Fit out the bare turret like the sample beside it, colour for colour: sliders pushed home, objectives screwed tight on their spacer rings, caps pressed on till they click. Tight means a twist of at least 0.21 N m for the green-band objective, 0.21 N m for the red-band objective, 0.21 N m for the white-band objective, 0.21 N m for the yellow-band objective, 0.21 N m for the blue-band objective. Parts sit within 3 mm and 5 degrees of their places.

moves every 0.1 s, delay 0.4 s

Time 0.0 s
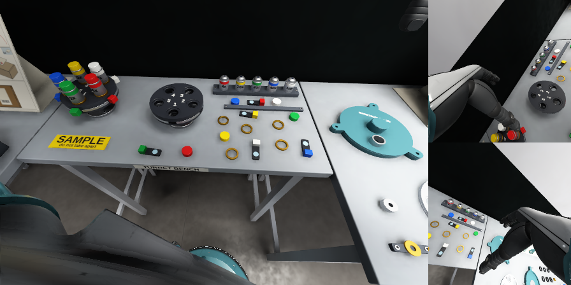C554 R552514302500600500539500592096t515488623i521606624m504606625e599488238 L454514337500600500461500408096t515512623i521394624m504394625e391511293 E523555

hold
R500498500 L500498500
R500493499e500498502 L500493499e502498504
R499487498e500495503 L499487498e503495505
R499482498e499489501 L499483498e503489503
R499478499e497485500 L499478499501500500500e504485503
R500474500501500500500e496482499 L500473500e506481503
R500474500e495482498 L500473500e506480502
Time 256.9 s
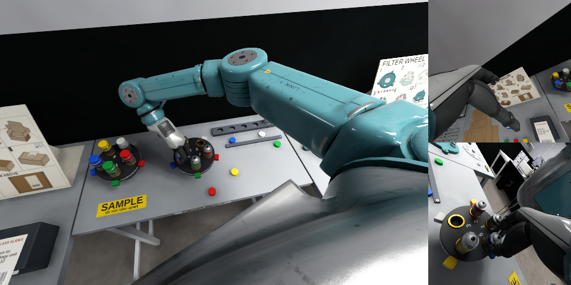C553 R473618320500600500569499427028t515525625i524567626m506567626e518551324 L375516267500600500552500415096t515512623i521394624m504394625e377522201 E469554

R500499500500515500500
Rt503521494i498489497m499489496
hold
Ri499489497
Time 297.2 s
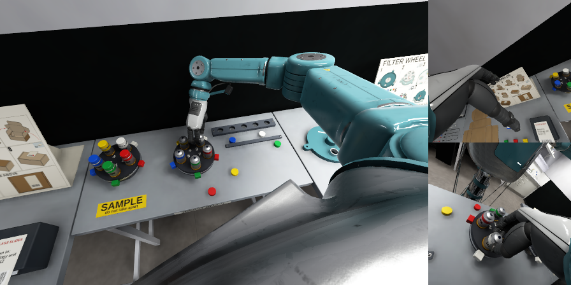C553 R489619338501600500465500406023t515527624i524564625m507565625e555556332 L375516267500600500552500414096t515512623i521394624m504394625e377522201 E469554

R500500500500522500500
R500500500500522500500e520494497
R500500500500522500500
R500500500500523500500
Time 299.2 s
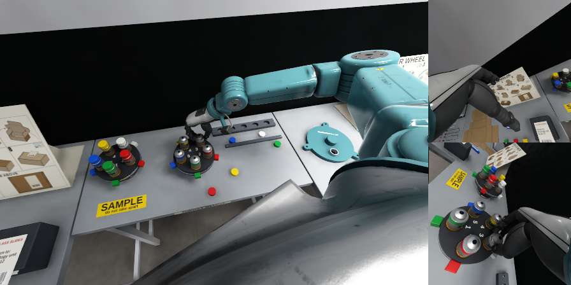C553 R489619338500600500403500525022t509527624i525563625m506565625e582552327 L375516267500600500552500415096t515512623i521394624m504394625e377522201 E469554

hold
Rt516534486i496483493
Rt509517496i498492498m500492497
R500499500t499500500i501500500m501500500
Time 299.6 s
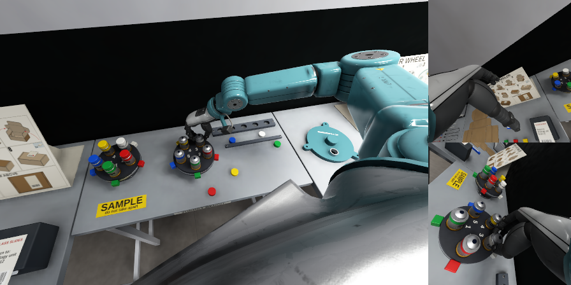C553 R489619338500600500403500523022t510527624i525563625m506565625e582552327 L375516267500600500552500415096t515512623i521394624m504394625e377522201 E469554

Rt500499500i500501500m500501500
R500498500t500501500i500499500m500499500
R500492500t501501500i500500499m500500499
R500484500t501499500i500501500m500501500
R502475493500498500500t503493500i500508500m500508500
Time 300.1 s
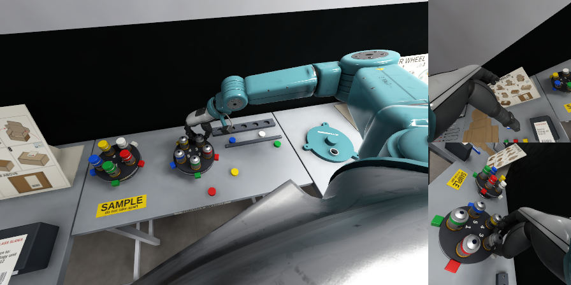C553 R489619337500600500403500523025t509526624i525565625m506566625e582552327 L375516267500600500552500415096t515512623i521394624m504394625e377522201 E469554

R505470484500495500500t504494500i499508500m500507500
R508474470500491500500t504496500i499506500
R511485458500487500500t503500500m501501500
R513499452500485499500
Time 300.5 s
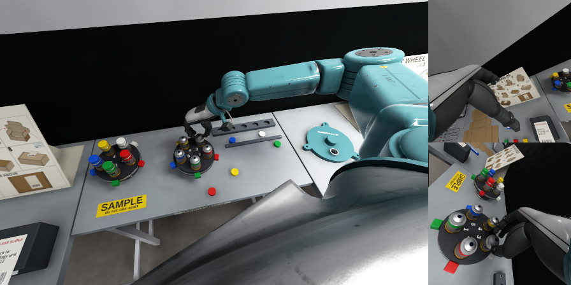C553 R489614337500600500403500524027t509525624i525566625m506567625e583551327 L375516267500600500552500415096t515512623i521394624m504394625e377522201 E469554

R514510451500484499500e509501495
R513521454499485500500t501500500
R511530459499487500500t501500500
R509538466500489500500
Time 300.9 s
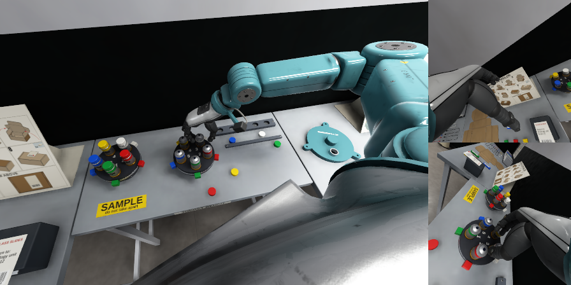C553 R493605323500600500400500509039t514520624i524573625m506574625e588547325 L375516267500600500552500414096t515512623i521394624m504394625e377522201 E469554

R507544474500492500500
R505544482499495500500
R503539489499497500500
R502529495500498500500
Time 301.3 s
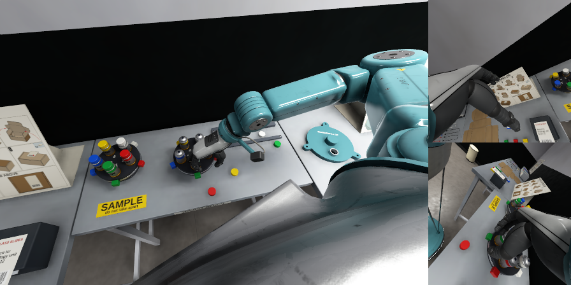C553 R498615304500600500401500488038t515520624i524573625m507573625e591550323 L375516267500600500552500414096t515512623i521394624m504394625e377522201 E469554

R501518498
R500510500
R500505500
R500502500
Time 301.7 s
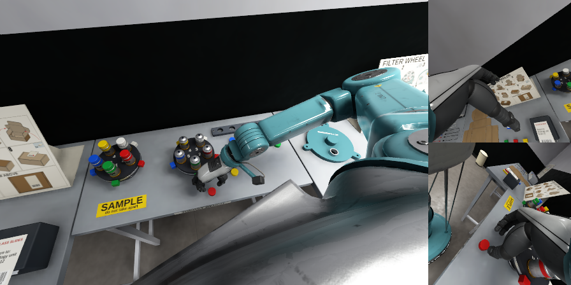C553 R500633297500600500402500480038t515520624i524573625m507573625e589560321 L375516267500600500552500415096t515512623i521394624m504394625e377522201 E469554

hold
hold
hold
hold
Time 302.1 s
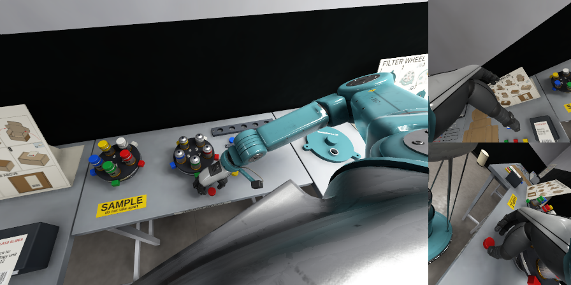C553 R500637297500600500402500480038t515520624i524573625m507573625e588562321 L375516267500600500552500414096t515512623i521394624m504394625e377522201 E469554

R500507501
R501514502500499500500t500502500i499498500m500497500
R501516501t500504500i499496500m500495500
R500515500t500504500i500496500m500495500
R500510500t500504500i500496500m500495500
Rt500503500i500496500m500495500
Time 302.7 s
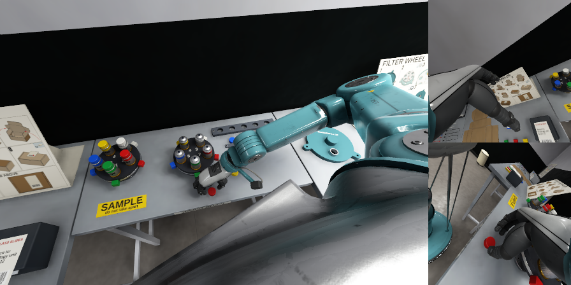C553 R500639297500600500402500480038t515520624i524573625m507573625e588563321 L375516267500600500552500414096t515512623i521394624m504394625e377522201 E469554

Rt500503500i500496500m500495500
Rt500503500i500496500m500495500
Rt500499500i500496500m500499500
Ri500498500
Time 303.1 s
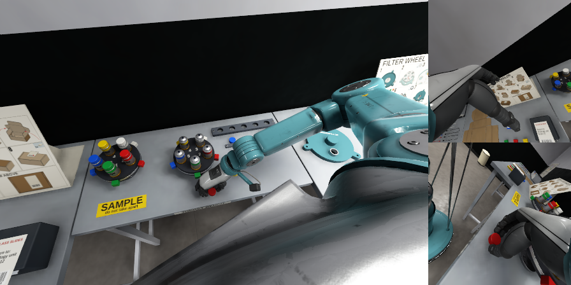C553 R500644297500600500402500479028t515525624i524568625m507567625e587565320 L375516267500600500552500415096t515512623i521394624m504394625e377522201 E469554

Rt500508498i500498499m500496498
Rt501517496i499495498m499492497
Rt501513497i499497499m500494498
Rt501513497i499495499m500493498
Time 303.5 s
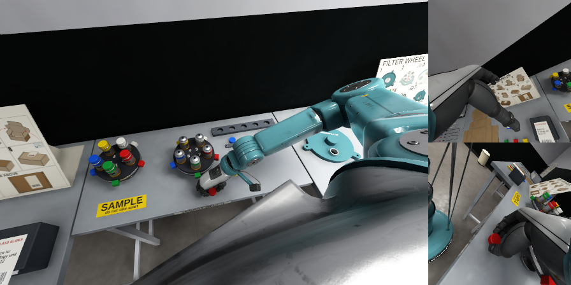C553 R500644297500600500402500479025t515524624i524564625m507564626e587565320 L375516267500600500552500415096t515512623i521394624m504394625e377522201 E469554

R500499500t501513497i499493498m500493497
R500494500t501514497m499492497e500494503
R500487500t501515496i499492498
R499474501
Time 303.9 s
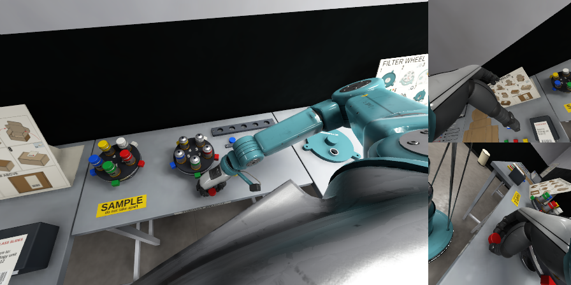C553 R500644297500600500402500479021t515527624i524565625m506563625e587565320 L375516267500600500552500415096t515512623i521394624m504394625e377522201 E469554

R499463503t501516496m500492497
R499456508500502500500
R498453513500503500500t502518495i498491497m500491497
R497456521500504500500t502520494i498490497m500491496
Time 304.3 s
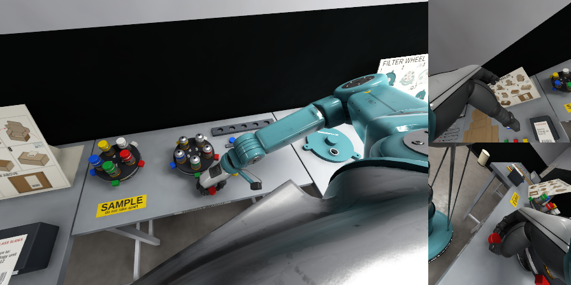C553 R501640297500600500402500479021t515527624i524564625m506562625e587563321 L375516267500600500552500415096t515512623i521394624m504394625e377522201 E469554

R496461529500505500500
R495469536500506500500
R494478541499507500500
R494490538500507500500
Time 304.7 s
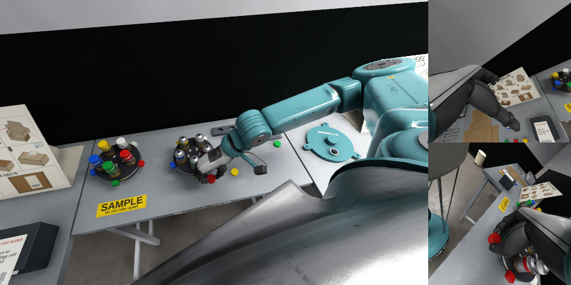C553 R500621302500600500402500482020t515528624i524564625m506562625e591554322 L375516267500600500552500414096t515512623i521394624m504394625e377522201 E469554

R495499530500506500500
R497504519
R499505510500502500500
R500504505501501500500e498498501
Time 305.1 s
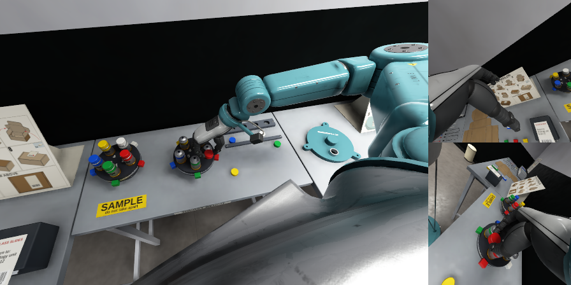C553 R498610315500600500400500490020t515528624i524564625m506562625e592547323 L375516267500600500552500414096t515512623i521394624m504394625e377522201 E469554

R500503502
hold
hold
hold
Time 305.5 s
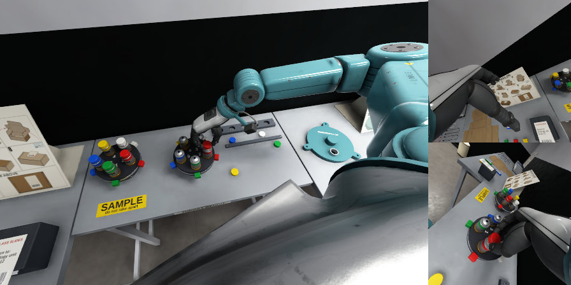C553 R497610325500600500400500497020t515528624i524564625m506562625e591547324 L375516267500600500552500415096t515512623i521394624m504394625e377522201 E469554

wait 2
R500503501t502529489i498485495m499487494
R500506502499500500500t503533486i498483494m499485493
R500508501t503534485i497482493m499483492
R500508500i497481493
R500508500t504533486
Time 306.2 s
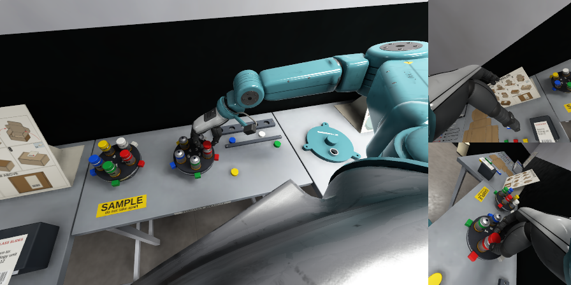C553 R496611325500600500400500497020t515528624i524564625m506562625e590547324 L375516267500600500552500415096t515512623i521394624m504394625e377522201 E469554

R499508500
R499507500
R500507500
R500509500
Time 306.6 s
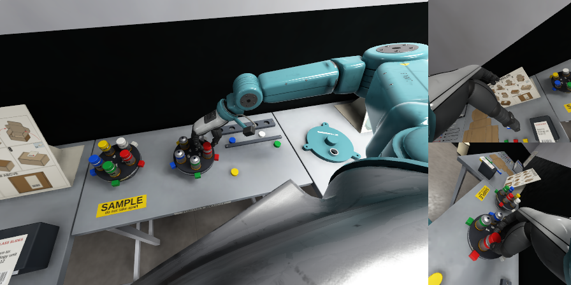C553 R496614325500600499400500497018t514529624i524564625m506562625e590548324 L375516267500600500552500415096t515512623i521394624m504394625e377522201 E469554

R500511499
R501510499t507534485m500487494
Rt507534486i496484494m500486494
R501505499
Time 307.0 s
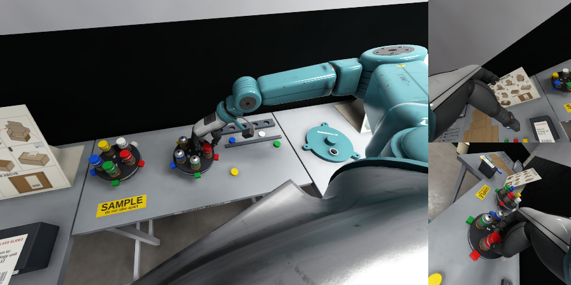C553 R496616326499600500400499497017t513529624i525563625m505560625e589549324 L375516267500600500552500414096t515512623i521394624m504394625e376522201 E469554

R501500498
R501500498
hold
hold
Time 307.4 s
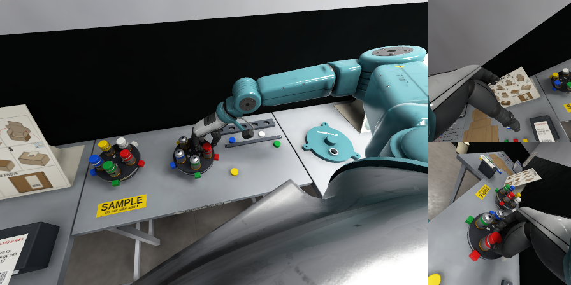C553 R496616326499600500400499497017t512528624i525562625m506558623e589549324 L375516267500600500552500414096t515512623i521394624m504394625e376522201 E469554

R501499499
R501497499
R500495498
R500493498
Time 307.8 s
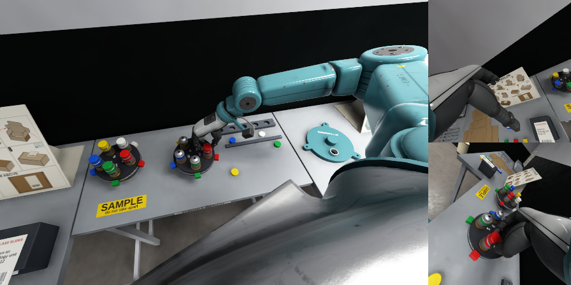C553 R496616326500600500400500497017t513529624i523563625m506559624e589549324 L375516267500600500552500415096t515512623i521394624m504394625e377522201 E469554

R500493498
R500502501
Rt504533486
hold
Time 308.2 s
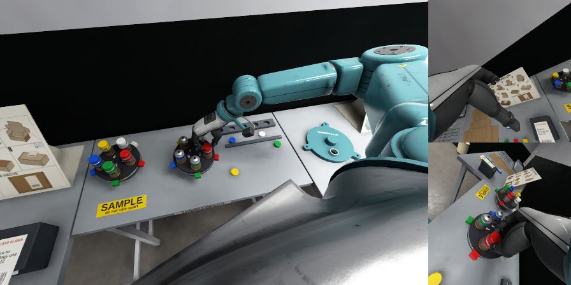C553 R496615326500600500400500497017t513529624i524564625m506559624e590549324 L375516267500600500552500414096t515512623i521394624m504394625e377522200 E469554

hold
hold
hold
R500502499
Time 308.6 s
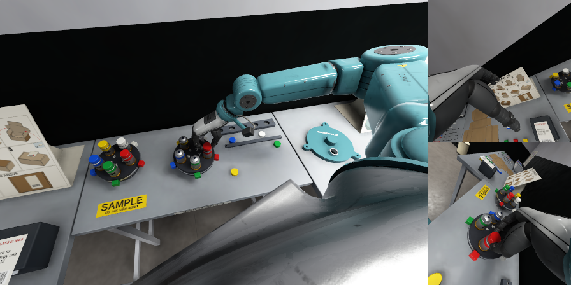C553 R496615326500600499400500497017t514529624i523564625m506558624e590549324 L375516267500600500552500414096t515512623i521394624m504394625e377522201 E469554

R500502498
Rt503533486m499486493
R501502499500500500500
hold
hold
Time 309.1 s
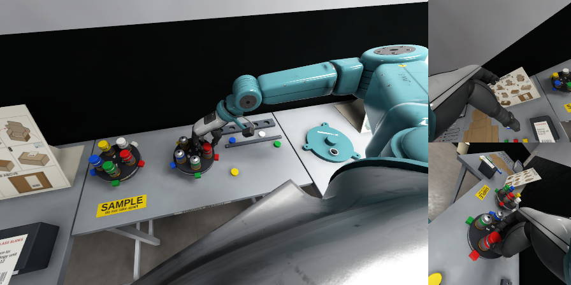C553 R496615326500600500400500497017t514529624i523564625m506558624e590549324 L375516267500600500552500415096t515512623i521394624m504394625e377522201 E469554

R500501499t502518495i499491498m500492497
Rt501500500i500500501m500499500
R500500499t500499500i500501500m500501500
R500499499t500501500i500500499m500499500
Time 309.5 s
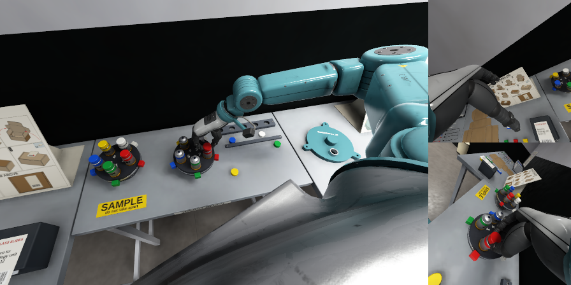C553 R496615326499600500400499496017t513529624i523563625m505558624e590549324 L375516267500600500552500415096t515512623i521394624m504394625e377522201 E469554

R501493500t500501499i500500499m500500499
R502487498t500500499i500501500m500501500
R510483488t500495500i499507500m500510500
R520485479t501492500i499512500m501515501
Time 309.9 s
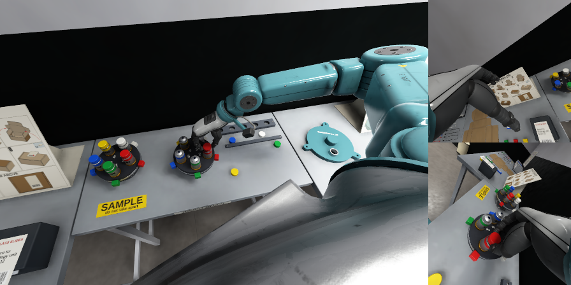C553 R496615325500600500400500496021t513526624i524565626m505560624e590549324 L375516267500600500552500415096t515512623i521394624m504394625e377522201 E469554

R531497477t502493501i500508500m501512501
R537512481t502497501i501502500m501505501
R536526488t501500500
R531536495
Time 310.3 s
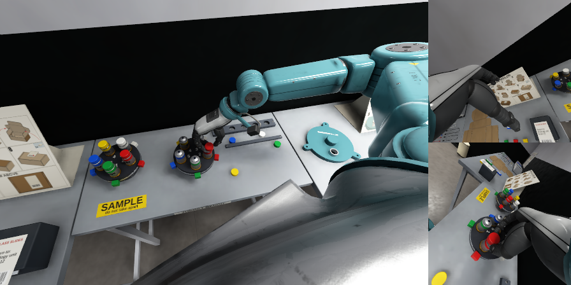C553 R499609322500600500400500496028t513524624i523569625m505565624e593547323 L375516267500600500552500414096t515512623i521394624m504394625e377522200 E469554

R525542500
R520542502
R514536502
R508529502
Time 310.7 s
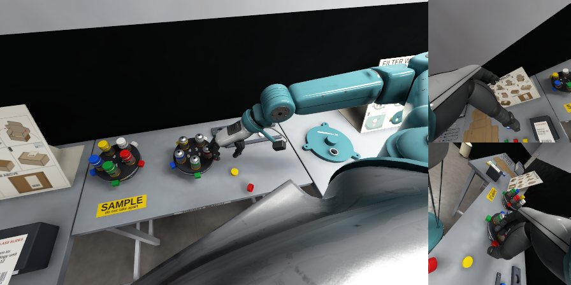C553 R512614315499600500400499497039t515519625i524574625m506574625e605545313 L375516267500600500552500414096t515512623i521394624m504394625e376522201 E469554

R503519501
R501511501
R500506501
R500503500
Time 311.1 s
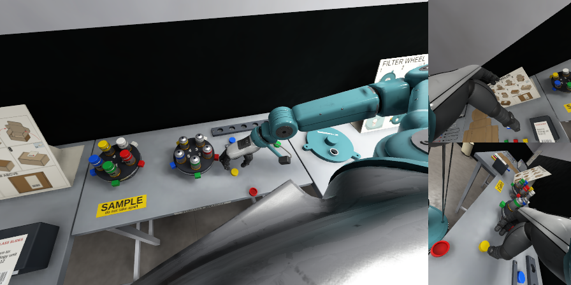C553 R522632316500600500400500496038t515520624i524573625m506573625e607548310 L375516267500600500552500415096t515512623i521394624m504394625e376522201 E469554

hold
hold
R500500500
hold
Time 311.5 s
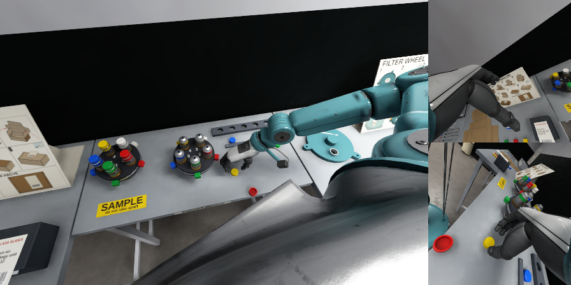C553 R522637316500600500400500496038t515520624i524573625m506573625e606550311 L375516267500600500552500415096t515512623i521394624m504394625e377522201 E469554

hold
R500507500
R500514501501500499500t500502500i500497500m500497500
R500516501t500504500i500495500m500495500
R500515500500500500500i500495500m500495500
R500509500t500504500i500495500m500494500e495502504
R500503500t500503500i500495500m500495500
